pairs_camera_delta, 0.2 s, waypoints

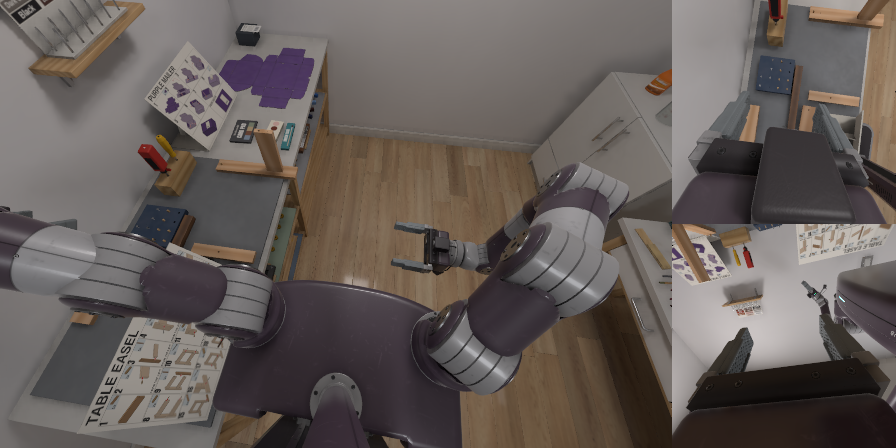R 160 51 664, -98 -17 7, -18 86 -47, 94. L -657 -6 586, 1 -18 98, 98 19 3, 91. Base. Head 10 62. Camera 927, 0 -47 -88

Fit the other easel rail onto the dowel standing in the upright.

R: position x=+4 y=-2 z=+3 rotation rx=-0.2 ry=-0.2 rz=+0.0 | L: position x=+4 y=-4 z=+1 rotation rx=-0.1 ry=-0.2 rz=+0.1 | base forward=-7 left=+9 turn_left=+0.0 | head pan=+0.1 tilt=+0.0
